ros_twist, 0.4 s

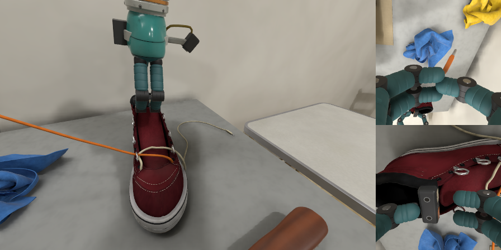R 503 1 937, 12 15 -98, -99 -11 -13, 33, tips 0 -28 129, 12 23 131, -12 23 130. L 391 411 1139, 30 -16 -94, 90 38 22, 0, tips 0 6 130, 12 -2 130, -12 -3 131. Base. Head -12 30. Camera 197 -19 1060, 85 -18 -50, -21 -98 0

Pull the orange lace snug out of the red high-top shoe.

right_twist: {linear: {x: -0.002, y: -0.001, z: 0.005}, angular: {x: 0.00, y: -0.01, z: 0.00}}
right_gripper: {position: 0.029}
right_thumb: {thumb_x: 0.000, thumb_y: 0.009, thumb_z: 0.000}
right_index: {index_x: 0.000, index_y: 0.000, index_z: 0.000}
right_middle: {middle_x: 0.000, middle_y: 0.000, middle_z: 0.000}
left_twist: {linear: {x: 0.000, y: 0.003, z: 0.001}, angular: {x: 0.00, y: 0.00, z: 0.00}}
left_gripper: {position: 0.000}
left_thumb: {thumb_x: 0.000, thumb_y: 0.000, thumb_z: 0.000}
left_index: {index_x: 0.000, index_y: 0.000, index_z: 0.000}
left_middle: {middle_x: 0.000, middle_y: 0.000, middle_z: 0.000}
cmd_vel: {linear: {x: 0.000, y: 0.000}, angular: {z: 0.000}}
head: {pan: 0.00, tilt: 0.00}
